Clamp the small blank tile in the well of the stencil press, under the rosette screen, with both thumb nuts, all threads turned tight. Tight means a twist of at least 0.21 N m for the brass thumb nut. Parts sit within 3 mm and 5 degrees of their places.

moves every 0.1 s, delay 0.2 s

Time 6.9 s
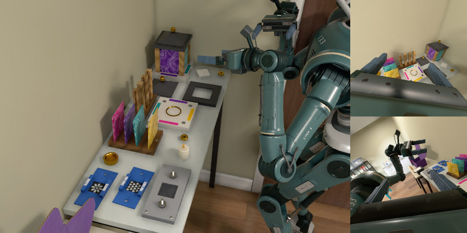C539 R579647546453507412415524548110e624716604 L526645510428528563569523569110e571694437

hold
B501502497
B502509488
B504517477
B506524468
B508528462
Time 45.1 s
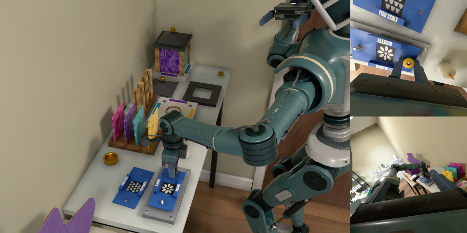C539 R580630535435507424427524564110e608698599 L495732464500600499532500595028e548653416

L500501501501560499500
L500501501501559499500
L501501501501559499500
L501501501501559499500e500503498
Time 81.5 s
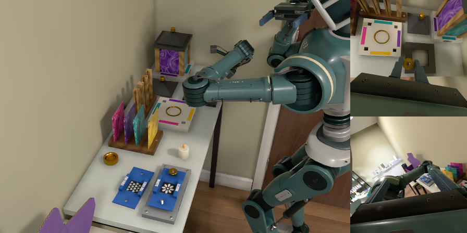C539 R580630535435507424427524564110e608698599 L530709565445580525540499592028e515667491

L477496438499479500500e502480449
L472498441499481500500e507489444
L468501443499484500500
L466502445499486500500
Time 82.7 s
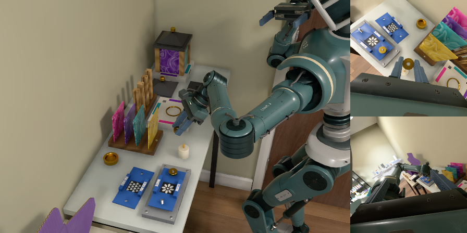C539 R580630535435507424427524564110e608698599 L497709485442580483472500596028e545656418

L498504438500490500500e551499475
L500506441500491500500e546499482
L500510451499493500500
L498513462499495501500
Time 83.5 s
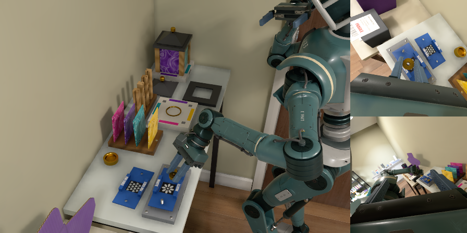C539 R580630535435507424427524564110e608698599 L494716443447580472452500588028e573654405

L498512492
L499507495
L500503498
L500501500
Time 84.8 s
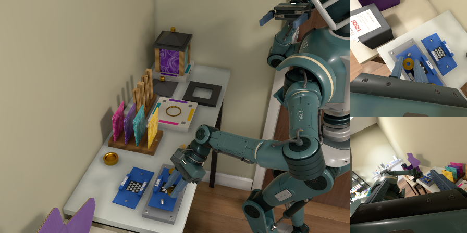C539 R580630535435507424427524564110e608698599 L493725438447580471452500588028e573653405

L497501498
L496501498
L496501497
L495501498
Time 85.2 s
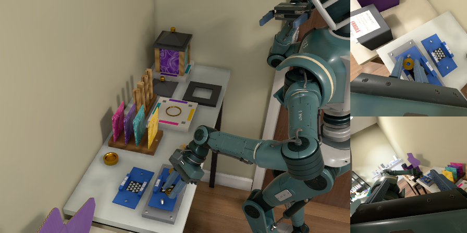C539 R580630535435507424427524564110e608698599 L491725437447580471452500588028e572653405

L495501498
L496501498
L496501497
L495501497
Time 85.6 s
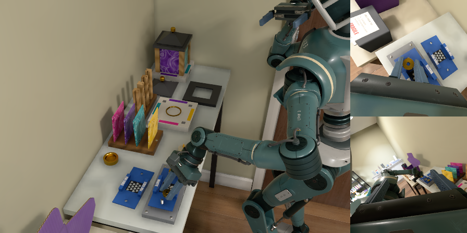C539 R580630535435507424427524564110e608698599 L489726436447580471452500588028e571653406

L495501498
L496501498
L496501498
L496501497
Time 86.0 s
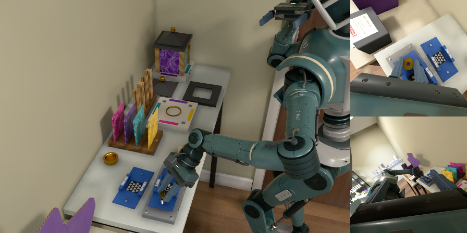C539 R580630535435507424427524564110e608698599 L487726435447580471452500588028e570653406

L496502498
L497503499
L498503499
L499504500
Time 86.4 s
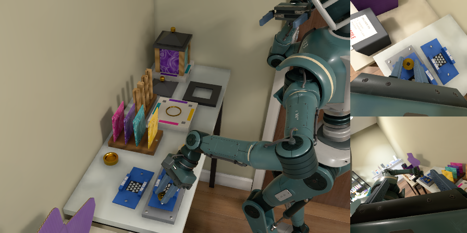C539 R580630535435507424427524564110e608698599 L486727434447580471452500588028e569653406

L500505500
L501505500
L500505500
L500504500
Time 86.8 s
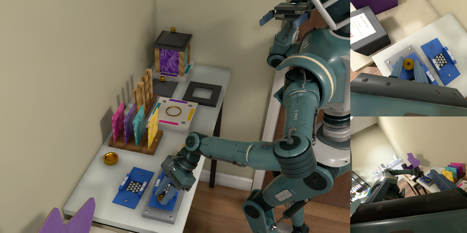C539 R580630535435507424427524564110e608698599 L485729434447580471452500588028e568654406

L500503500
L500502500
L500501500
hold
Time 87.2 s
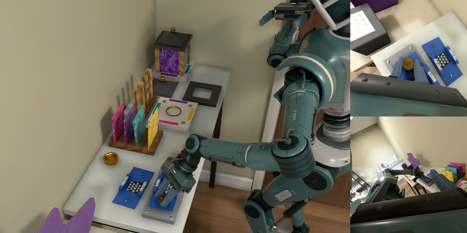C539 R580630535435507424427524564110e608698599 L485730434447580471452500588028e567654407

hold
L500501500500500500510
hold
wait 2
L500500500501500498500
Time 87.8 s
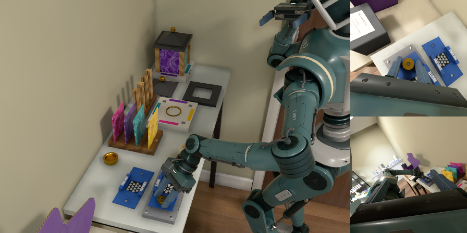C539 R580630535435507424427524564110e608698599 L485731434447580471452500588038e567654407

L500500500502500495500
L500500500505499491500
L501501500510497485500
L502501501514492481500
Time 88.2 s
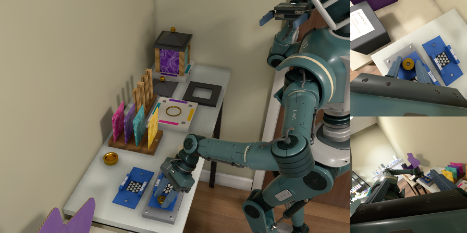C539 R580630535435507424427524564110e608698599 L485731434451583473452500587038e567654407

L502501502517486478500
L502501503517479480500e481507507
L502501503516471483500
L503501503513463488500
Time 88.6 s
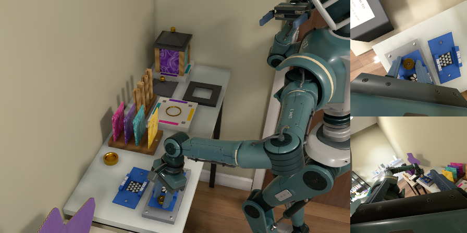C539 R580630535435507424427524564110e608698599 L486731434480597487438498579038e562653408

L502500502509457493500
L501500501505453496500e495502502
L500500500501451499500
L500500500500453500500
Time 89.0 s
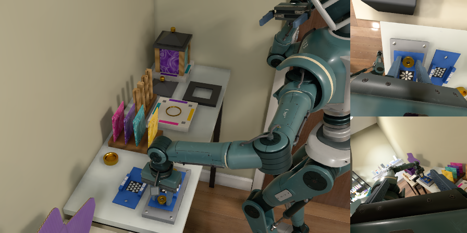C539 R580630535435507424427524564110e608698599 L487731435499600500405499532038e556655411

L500500500500456500500e500500499
L500500499500465500500
L500500500499477500500
L500500500499488500500
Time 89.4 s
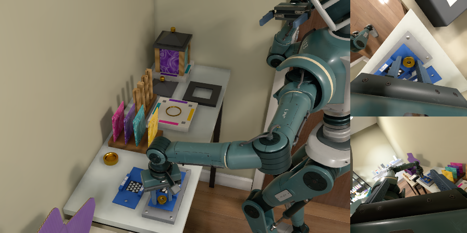C539 R580630535435507424427524564110e607698599 L487731435500600500408500462038e556655411

L500500500500496500500
hold
hold
L500500500500500500480
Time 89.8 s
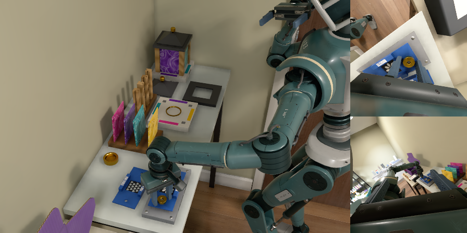C539 R580630535435507424427524564110e607698599 L487731435499600500412500452038e556655411

hold
L501500499
hold
hold
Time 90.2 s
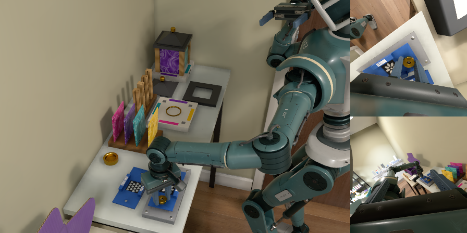C539 R580630535435507424427524564110e607698599 L487731435499600500412500452029e556655411

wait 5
L501500499500523500500e500502499
L501500499500546500500
L500500499500555500500
Re501500500 L500500499500555500500e500502500
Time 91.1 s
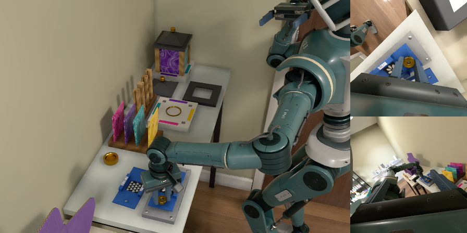C539 R580630535435507424427524564110e607698599 L487731435499600500402499483028e556655411

L500500499500556500500
L499500499500556500500
L499500499500555500500
L499500499500555500500e500501499
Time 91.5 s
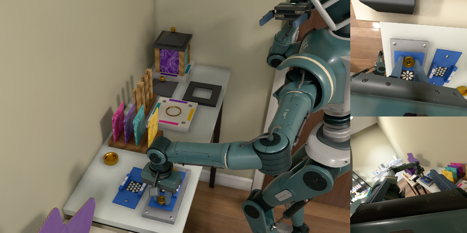C539 R580630535435507424427524564110e608698599 L487731435500600500414500552028e556656411

L499501499500556501500
L498501500500556501500
L498501500500556500500e500501500
L498501500500556501500
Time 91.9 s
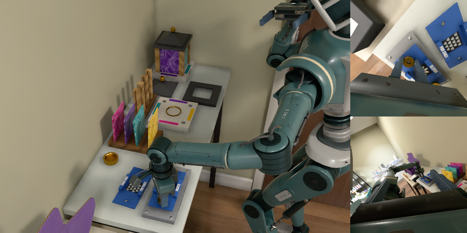C539 R580630535435507424427524564110e607698599 L487731434500600500479500598028e556656411

L498501501500556501500
L498501501501556500500
Re501500500 L498501501501556500500e500502500
L498501502501556501500
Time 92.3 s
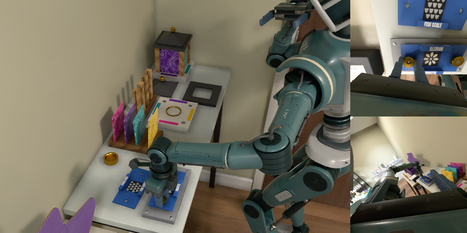C539 R580630535435507424427524564110e607698599 L487731434499600499557501582028e556655411

L499501502501556500500
Re501500500 L499501502501556500500e500501500
L499501502501556500500
L500501502501555500500
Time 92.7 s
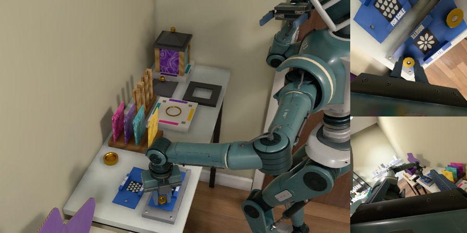C539 R580630535435507424427524564110e607698599 L487731434499600500600501503028e556656411

L500501502501556500500
Re501500500 L500501502501556500500e500502500
L500501502501556500500
L501501502500556500500
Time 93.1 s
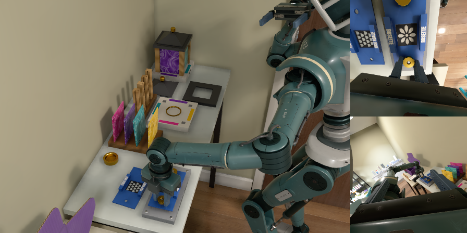C539 R580630535435507424427524564110e607698599 L487732434499600500577501436028e556655411

L501501502500556500500e499500500
L501501501501552499510
L501501501501533499509
L501500501500512500500
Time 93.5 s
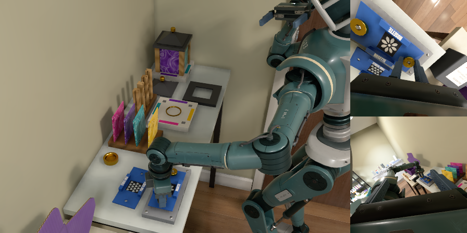C539 R580630535435507424427524564110e607698599 L487732434499600500497500400029e556656411

hold
L500500500
hold
hold
hold
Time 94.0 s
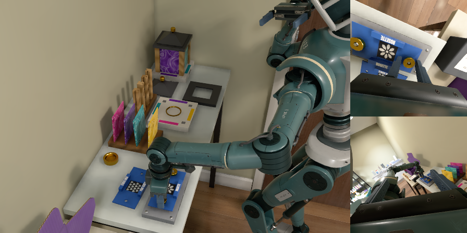C539 R580630535435507424427524564110e607698599 L487732434499600500487500401037e556655411

L500500500500476500500e501502499
L500500500500451500500
L500500500500440500500
Re501500500 L500500500500440500500e500501500
L500500500500440500500
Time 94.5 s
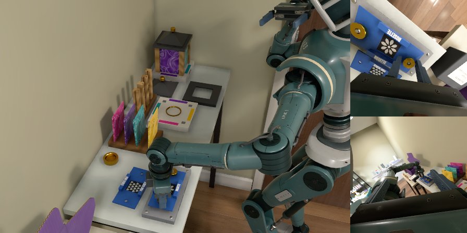C539 R580630535435507424427524564110e607698599 L487732434499600500522500402037e556656411

L500500500500440500500
L500500500500441500500e500501499
L500500500500440500500
L500500500500440500500
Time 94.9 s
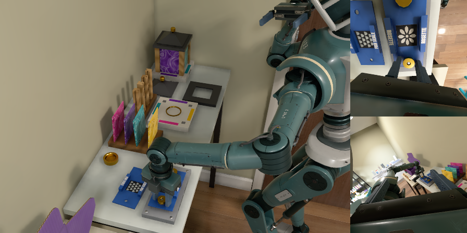C539 R580630535435507424427524564110e607698599 L487732434499600500589501455037e556655411

L500500500500440500500e500500499
L500500500500440500500
L500500500500440500500
Re501500500 L500500500500440500500e500501500
